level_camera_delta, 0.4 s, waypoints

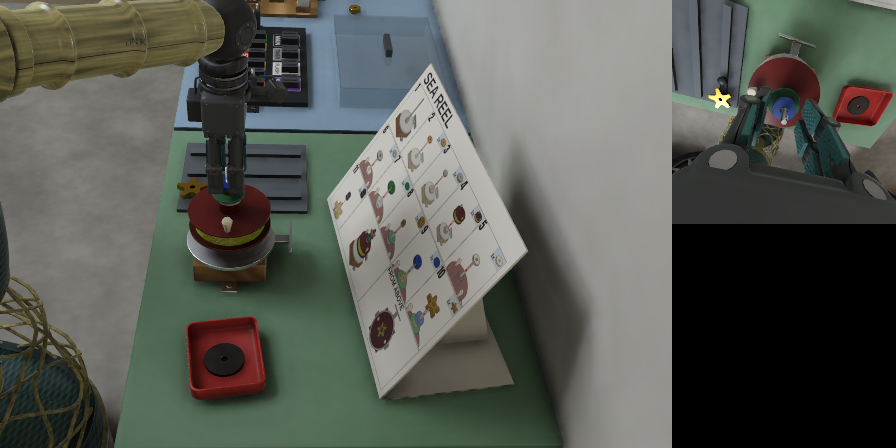R -118 707 894, -1 100 -1, 4 0 -100, 42. Camera 881, 4 67 74, 100 -6 0

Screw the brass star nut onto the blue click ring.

R492447517500500500500
